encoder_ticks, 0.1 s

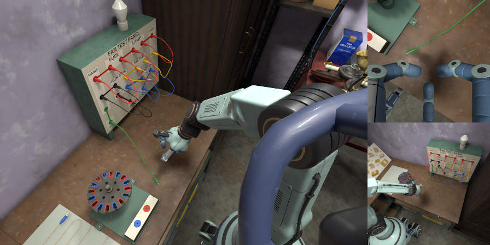R joints 31 0 133 49 34 14, 364 -120 158, 39 18 -90, 13 -98 -13, 26, tips 0 -21 132, 19 10 132, -18 10 133. Torso joints 265. Base. Camera 140 236 852, 26 -58 -77, -88 -46 5
2401,2051,3558,2604,2434,2206,26,0,-21,132,19,10,132,-18,10,133,265,0,0,2048

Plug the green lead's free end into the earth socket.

2376,2099,3502,2460,2504,2186,26,0,-21,132,18,10,132,-18,10,132,265,0,0,2048
